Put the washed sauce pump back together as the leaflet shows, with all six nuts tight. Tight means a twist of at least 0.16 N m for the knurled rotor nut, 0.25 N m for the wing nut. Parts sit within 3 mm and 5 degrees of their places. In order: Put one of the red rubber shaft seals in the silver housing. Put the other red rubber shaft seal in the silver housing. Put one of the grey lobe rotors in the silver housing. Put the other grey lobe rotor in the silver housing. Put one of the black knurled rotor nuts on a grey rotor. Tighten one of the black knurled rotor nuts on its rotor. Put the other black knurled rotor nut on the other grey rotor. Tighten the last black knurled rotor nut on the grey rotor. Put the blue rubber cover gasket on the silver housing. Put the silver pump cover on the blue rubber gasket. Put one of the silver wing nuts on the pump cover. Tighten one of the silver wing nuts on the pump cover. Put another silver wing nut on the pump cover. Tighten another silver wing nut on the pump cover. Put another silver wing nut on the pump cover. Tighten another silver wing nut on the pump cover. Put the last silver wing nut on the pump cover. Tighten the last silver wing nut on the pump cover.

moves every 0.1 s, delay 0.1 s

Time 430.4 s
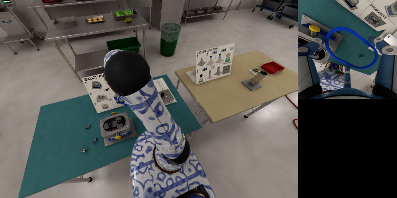C554 R459649355500600501594499534112t500433646i556532646m447531647e488538295 E480554

R470505453
R470504453
R470504454
R472505455
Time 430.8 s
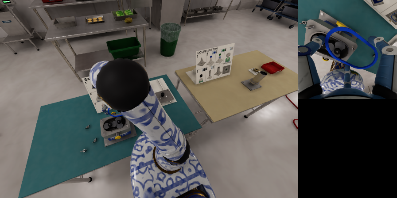C554 R446651334501600500594499534112t500433646i556532646m447531647e487537286 E480554

R477506463
R483507474
R491505486
hold
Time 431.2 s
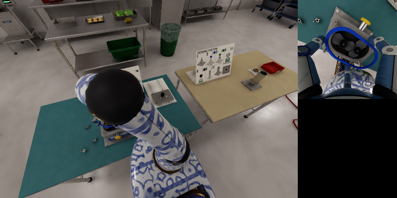C554 R438654321501600500594499534112t500433646i556532646m447531647e485538281 E480554

hold
hold
R500500500500500501500
hold
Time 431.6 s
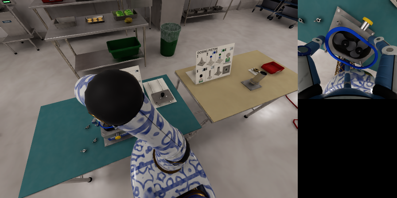C554 R438654321500600500594500534112t500433646i556532646m447531647e485538282 E480554

R501504500
R501511499500501500500
R500516499
R500515499
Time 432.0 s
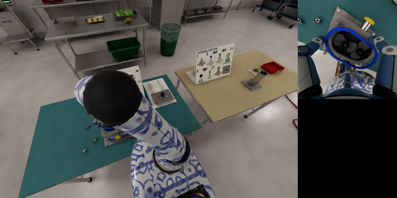C554 R438659321500600500594500533112t500433646i556532646m447531647e482539282 E480554

R501512500
R501509500
R500505500
R500502500
